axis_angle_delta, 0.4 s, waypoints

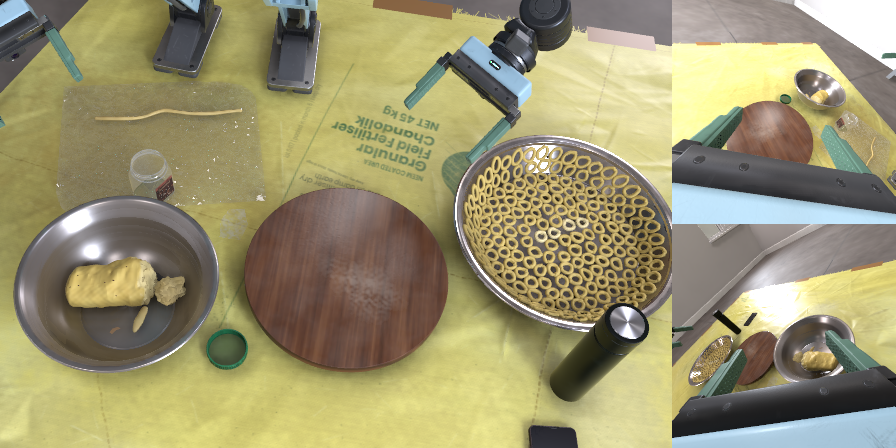R 467 -180 334, 65 66 -36, 61 -75 -27, 110. L 399 375 319, 67 -57 -47, -63 -78 5, 110. Camera 1102 250 1124, -54 0 -84, -13 99 8

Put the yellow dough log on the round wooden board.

right position: -0.1 0.0 -0.5; rotation: 0.57 0.35 -0.74 0.1
left position: 0.0 0.0 -0.5
